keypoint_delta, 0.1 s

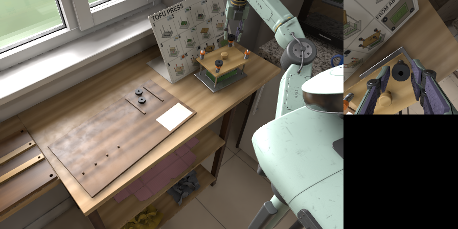R 266 704 1055, 0 100 0, 100 0 -2, 38. Base. Camera 864, 0 76 65, 100 -1 0

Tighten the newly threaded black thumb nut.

R500500500505500475495500525 B500500500
